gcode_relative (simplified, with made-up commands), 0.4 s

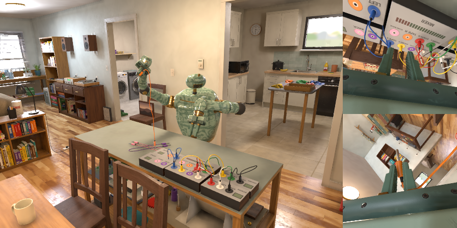R 670 -170 586, 87 37 -31, -46 45 -77, 13. L 679 208 212, 56 -4 -83, 9 100 1, 27. Base. Camera 1964 737 758, -85 -45 -28, -46 89 -3

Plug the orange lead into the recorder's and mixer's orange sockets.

T1 G91 G1 X1.0 Y0.2 Z53.3 A2.4 B-5.9 C2.2 S0.4
